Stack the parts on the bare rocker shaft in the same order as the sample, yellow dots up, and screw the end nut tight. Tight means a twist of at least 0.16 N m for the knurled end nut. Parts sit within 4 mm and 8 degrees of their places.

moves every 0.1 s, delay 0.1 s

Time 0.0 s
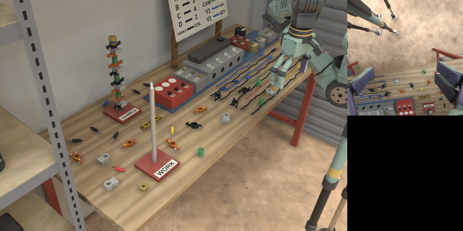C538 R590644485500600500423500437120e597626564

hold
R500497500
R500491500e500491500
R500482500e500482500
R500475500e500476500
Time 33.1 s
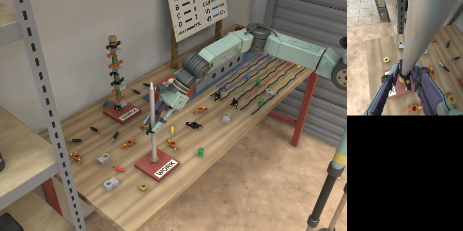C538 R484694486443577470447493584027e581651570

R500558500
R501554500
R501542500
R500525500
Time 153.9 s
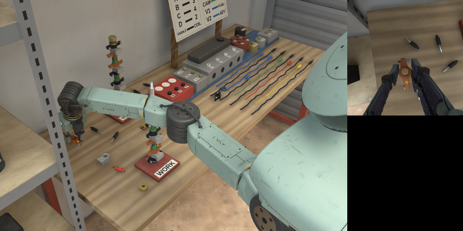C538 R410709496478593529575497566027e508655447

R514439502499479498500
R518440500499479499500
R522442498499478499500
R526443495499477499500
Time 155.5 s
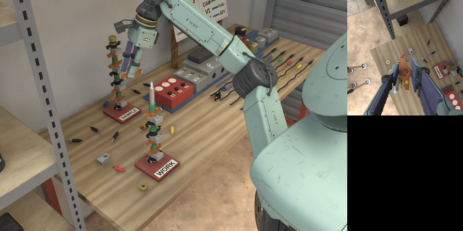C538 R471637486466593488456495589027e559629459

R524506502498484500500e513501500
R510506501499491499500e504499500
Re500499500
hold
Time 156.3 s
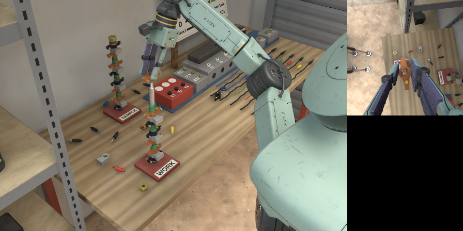C538 R483639486470593478435496576027e567631459

R500526501e514507501
R500531500
R500537500500501500500
R500532500500501500500
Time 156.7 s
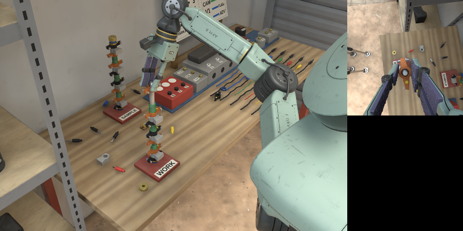C538 R483651486469592478435497576027e573635460

R500521500
R500510500
hold
hold
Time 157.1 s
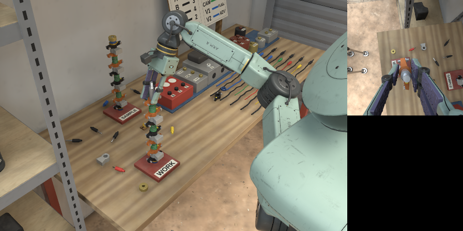C538 R483661486469592478436497576027e576641461

hold
R500500500500500500518
hold
hold
hold
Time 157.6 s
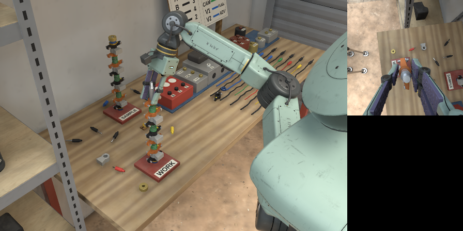C538 R483662486469592478436497576031e576641461

hold
hold
R503494503
R509484508
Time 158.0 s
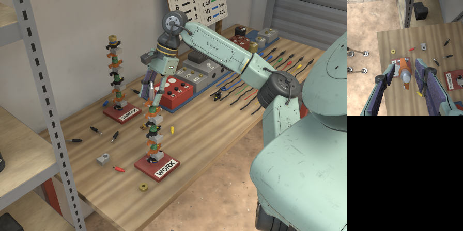C538 R483662486469592478436497576045e576641461

R515480516500503500500
R518485525500508499500
R503495529501515499500
R476502529501523498500
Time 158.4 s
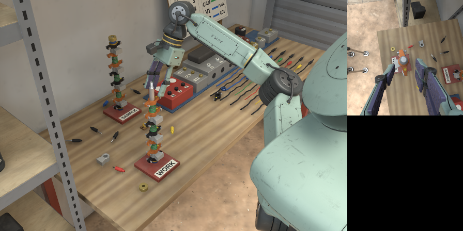C538 R488655492468592479439497579045e576637460

R453508523501528498500
R444511518501529497500
R444513515501529498500
R446514511501530498500
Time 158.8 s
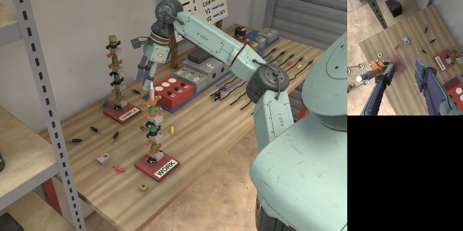C538 R474658502466594491471498596045e564634461

R451517506501530499500
R455518502501530499500
R459520499501530500500
R464521496501530500500
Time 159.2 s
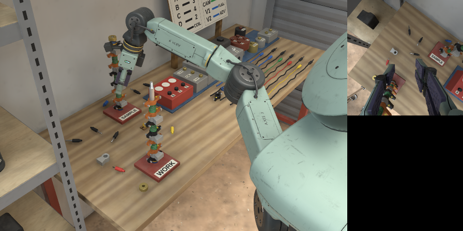C538 R454664506468595505512499599045e548633459

R470524494501530501500
R476524493501529501500
R481526491500529501500
R484527490500529501500
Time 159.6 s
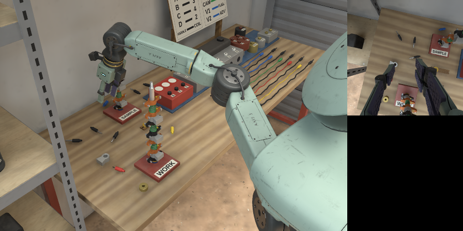C538 R442673504473595518552498586045e539633457

R488528489500529501500
R491528489501529501500
R493529489501530501500
R496530490501530501500
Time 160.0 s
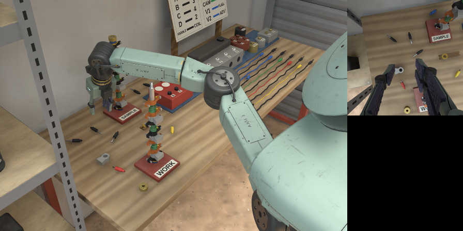C538 R436685500482594528582499557045e533634456

R498530490501529501500
R500530491501529501500
R501531491501530500500
R503531493501529500500
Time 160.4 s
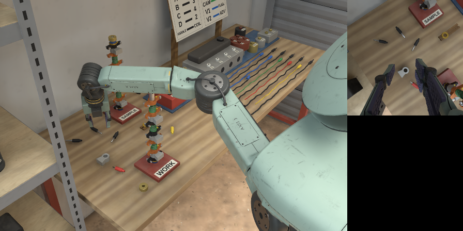C538 R435697496494594534598500518045e527637454

R503532493501529500500
R504531495502529500500
R503531496501530500500
R503530497501529500500
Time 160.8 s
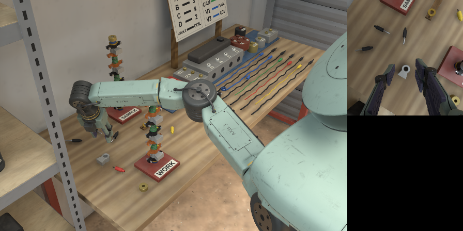C538 R436710493509593535597500477045e519643452

R503526498501526500500
R502520499501520500500
R501511500500513500500
R500505500500506500500
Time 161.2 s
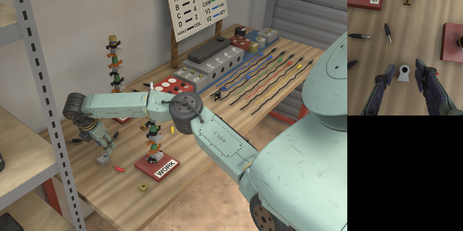C538 R437721492521593531583500444045e511651448

hold
hold
R500513501
R499525502501499500500
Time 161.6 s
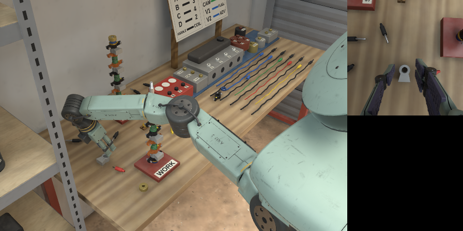C538 R437722492523593530579500439045e509652447

R499527501
R499518500500499500500
R500509499
hold
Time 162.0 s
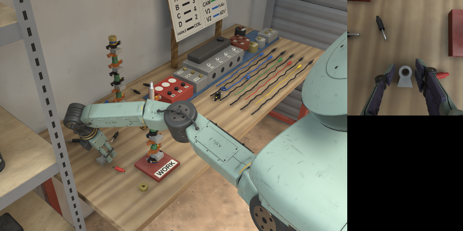C538 R437731493523593530580500440045e508657447

hold
hold
R500499500500500500481
hold
hold
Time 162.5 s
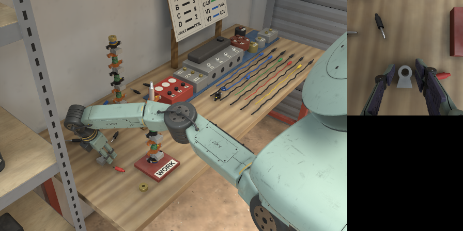C538 R437732492523593530580500440043e508658447

hold
hold
hold
R500500500500500500494
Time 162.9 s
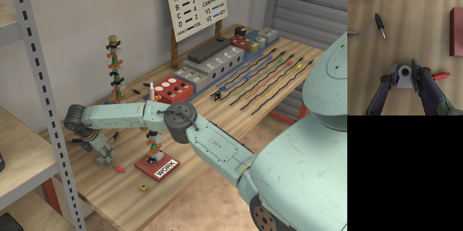C538 R437732492523593530580500440029e508658447

hold
R500498500
R500487500500499500500
R499471500500498500500
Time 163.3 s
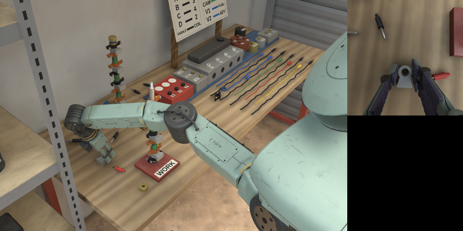C538 R437731492523593530580500440029e508658447

R499454501499494501500
R500443501499490501500
R502436501499486501500
R503437500498485500500
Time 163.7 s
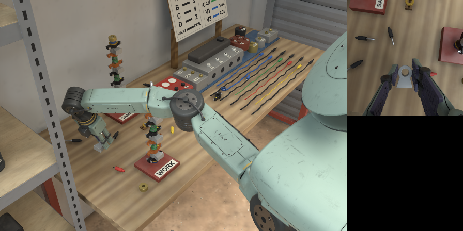C538 R437711493518593532586501450029e512648448

R505438499498485500500
R507437499498484500500
R510438497498483500500
R512439497498481500500
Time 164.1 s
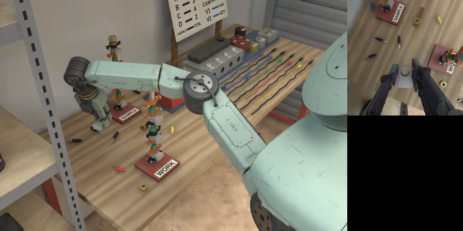C538 R439686492510594533595500470029e520634449

R516439495498479500500e529473501
R521440494499478500500e533479504
R525443493499476500500e536485506
R529446493499474500500e537490508
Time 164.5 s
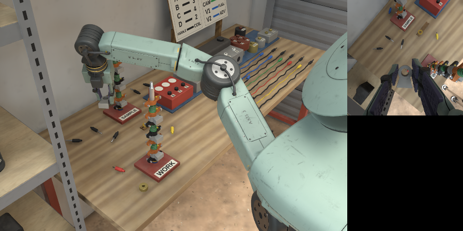C538 R447661490500594533600500500029e531622450

R534451492499473500500e542490507
R539457492500472500500e547489505
R544465493501472500500e551492504
R546474495501472500500
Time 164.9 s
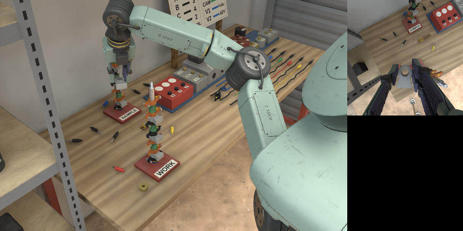C538 R461641486486594531592501538029e549618452

R549485499501472501500
R548495502501472501500
R536504504501477501500
R520508505501483501500
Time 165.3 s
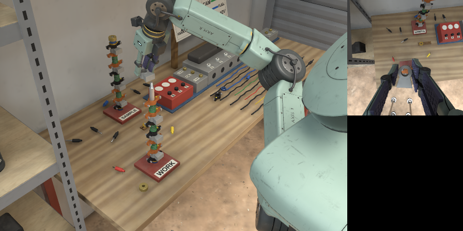C538 R480636486474593526571500571029e572620454

R507507503500491500500
hold
hold
R499512500
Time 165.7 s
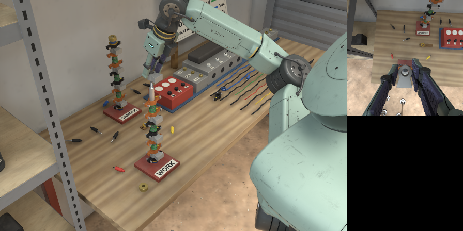C538 R483638487471593523562500578029e579624455

R499524501
R500529501
R501525501
R501524500
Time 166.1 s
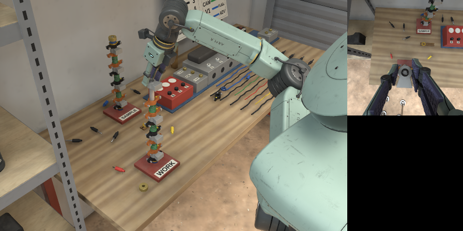C538 R483646487471593523562500578029e581628456

R500524500
R500521500
R500517500
R500510500
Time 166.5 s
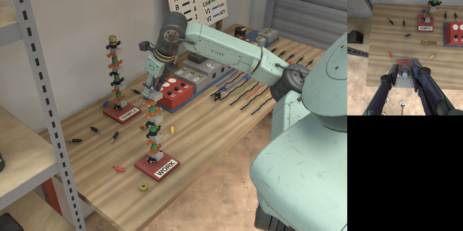C538 R483656487471593523562500578029e583633458

hold
hold
R501500500500496500500
R501499500500492500500
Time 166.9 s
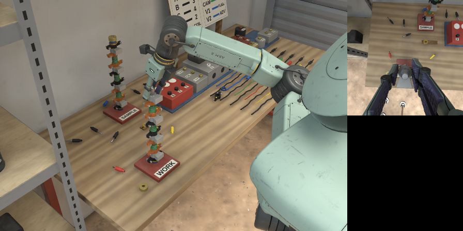C538 R483657487471593523562500579029e584634458

R501499500500493500500
R501499500500497500500
hold
hold
R500500500500500500516
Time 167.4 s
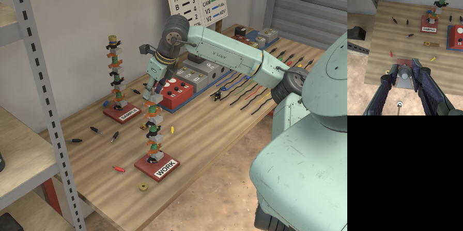C538 R483657487468593521556500583029e584636458

hold
hold
hold
R500500500
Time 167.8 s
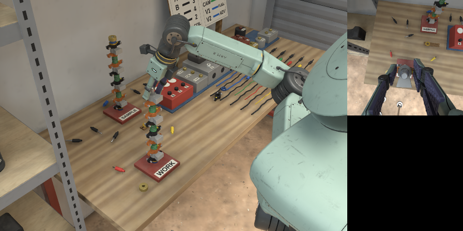C538 R483657487468592521556500583040e585636458

hold
R504494498
R510484493
R518480488
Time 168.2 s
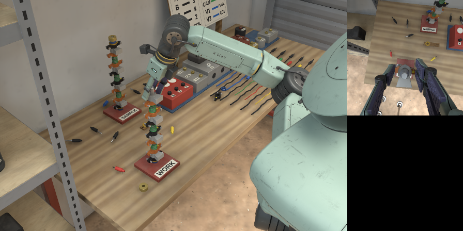C538 R484657487468593521556500583045e585635458

R524485484e518498494
R521493486
R511498493
hold
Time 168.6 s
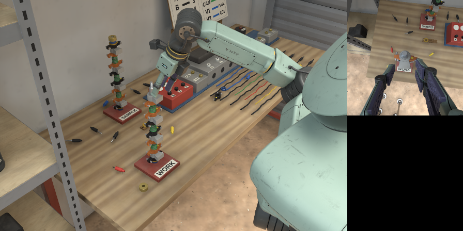C538 R492650481468592521556500583045e591634455

hold
hold
B500498500
B501494500
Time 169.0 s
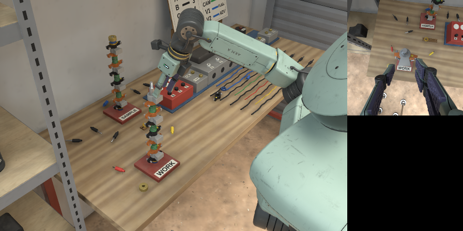C538 R492650481468593521556500583045e592634455

B503488500
B504482500
B505475500
B506470500
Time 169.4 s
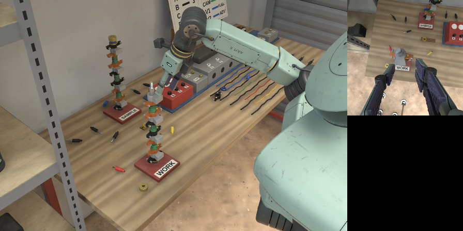C538 R495650484468593521556500583045e594634459

B507465499
B507461499
B508459500
B509456500
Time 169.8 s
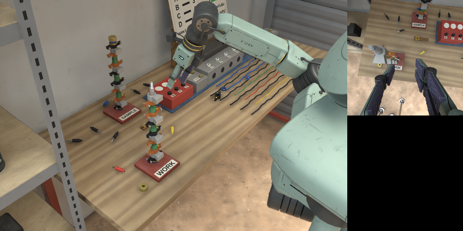C538 R504651495468593521556500583045e604634469

B509457500
B508457500
B508458500
B508460499
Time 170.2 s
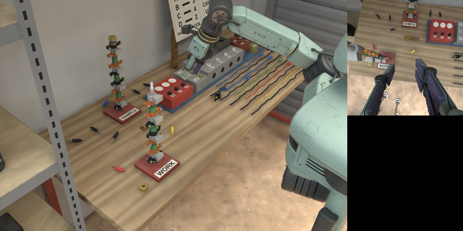C538 R516651509468593521556500583045e615634483

B507463499
B506468500
B505473500
B504479500
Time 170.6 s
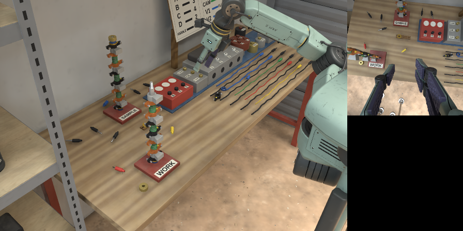C538 R526651521468593521556500583045e626634495

B503485500
B502491500
hold
hold
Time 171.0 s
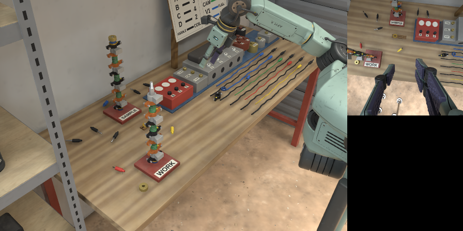C538 R531650527468593521556501583045e630634501

hold
hold
hold
R508508505500505500500
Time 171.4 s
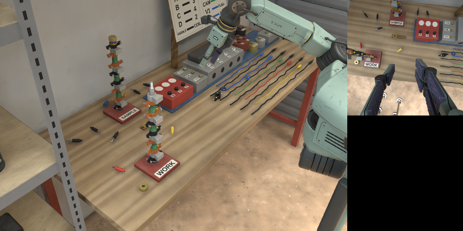C538 R531650526468593521556500583045e630634501

R515518512501511500500
R519531525501516500500
R518540535501518500500
R517545542500519500500
